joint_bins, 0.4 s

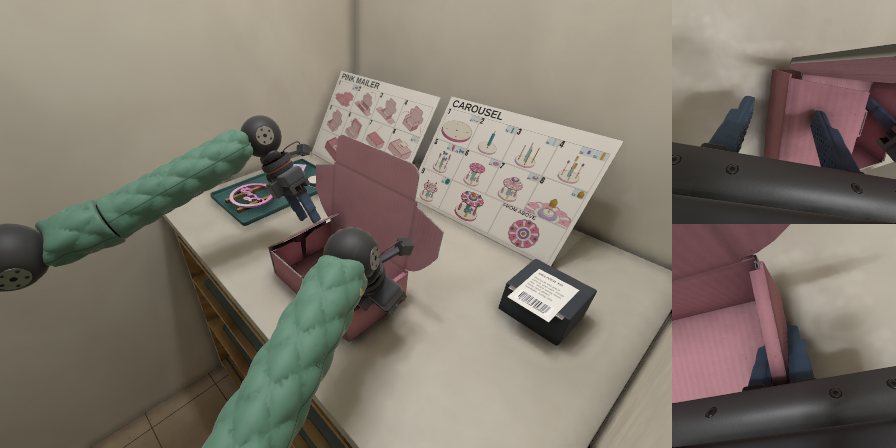R joints 17 4 -28 85 0 -74 26, 806 -26 20, 46 2 -89, 6 -100 0, 9. L joints 17 13 -5 90 38 -89 8, 800 243 95, 23 -42 -88, -4 -91 42, 60. Torso joints 945. Base. Camera 429 -380 589, 48 66 -58, 80 -60 -3

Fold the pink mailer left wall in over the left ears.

128 128 128 128 128 128 128 19 127 124 109 135 93 133 147 138 128 128 128 128
